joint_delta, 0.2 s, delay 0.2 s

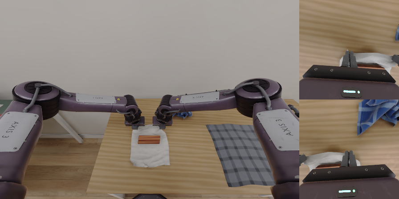R joints 90 18 -121 88 -53 -16 -21, 537 -74 889, 31 0 -95, 0 -100 0, 2. L joints 89 21 -119 89 -54 -17 -22, 536 84 888, 30 0 -95, 1 -100 0, 2. Torso joints 820. Base. Head 0 45. Camera 139 0 1533, 70 0 -71, 0 -100 0

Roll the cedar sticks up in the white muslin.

R510527485609512369555501 L509526484607511370554501 E500500
